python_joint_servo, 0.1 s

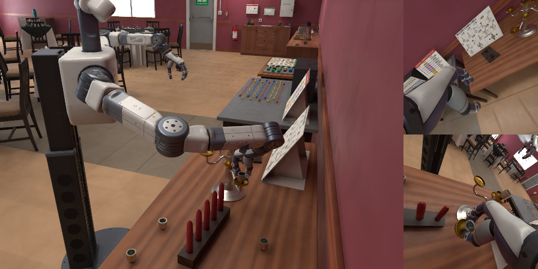R joints 65 44 -60 51 104 -100 -108, 574 -357 178, 1 1 -100, -40 92 1, 27, tips 15 25 124, 23 67 126, 6 69 125, -10 40 66, -22 39 59. L joints 39 104 -32 120 106 -54 -4, 430 400 373, 0 0 -100, -91 42 0, 55, tips 15 -12 125, 24 -82 125, 6 -82 126, -10 -40 66, -21 -39 59. Torso joints 720. Base. Camera 223 -1291 769, 19 90 -40, 98 -20 2
right.servo_j([1.136, 0.763, -1.046, 0.890, 1.821, -1.751, -1.891])
right.gripper.move(0.027)
right.move_thumb(0.015, 0.025, 0.124)
right.move_index(0.023, 0.067, 0.126)
right.move_middle(0.006, 0.069, 0.125)
right.move_ring(-0.010, 0.040, 0.066)
right.move_little(-0.022, 0.039, 0.059)
left.servo_j([0.681, 1.820, -0.565, 2.093, 1.846, -0.944, -0.075])
left.gripper.move(0.055)
left.move_thumb(0.015, -0.012, 0.125)
left.move_index(0.024, -0.082, 0.125)
left.move_middle(0.006, -0.082, 0.126)
left.move_ring(-0.010, -0.040, 0.066)
left.move_little(-0.021, -0.039, 0.059)
torso.move(0.720)
base.move(0.000, 0.000, 0.000)

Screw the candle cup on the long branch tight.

right.servo_j([1.120, 0.782, -1.031, 0.921, 1.820, -1.721, -1.828])
right.gripper.move(0.025)
right.move_thumb(0.016, 0.025, 0.124)
right.move_index(0.023, 0.066, 0.126)
right.move_middle(0.006, 0.068, 0.125)
right.move_little(-0.021, 0.039, 0.059)
left.servo_j([0.683, 1.823, -0.565, 2.097, 1.847, -0.942, -0.073])
left.move_little(-0.022, -0.039, 0.059)
